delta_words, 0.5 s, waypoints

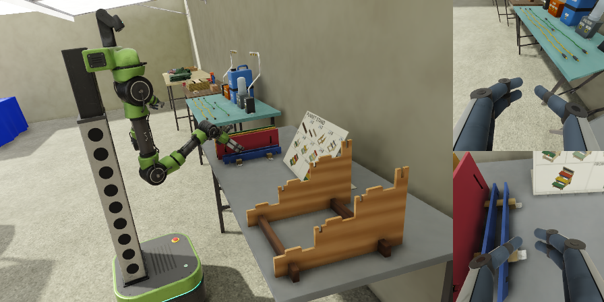R 2 584 1596, 72 68 10, 18 -4 -98, 19, tips 0 -18 145, 12 17 147, -12 17 147. L -532 420 2192, 16 57 80, 98 0 -19, 19, tips 0 18 146, 12 -18 146, -12 -17 147. Base. Camera 692, -4 35 94, 99 12 0

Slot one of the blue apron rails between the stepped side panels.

R right 23 down 32 away 68 tipaway 3 ccw 3 tipright 3 close 1t500500500i500499500m500499500 L right 0 tipaway 0 close 1t500500500i500500500m500500500 B500500500
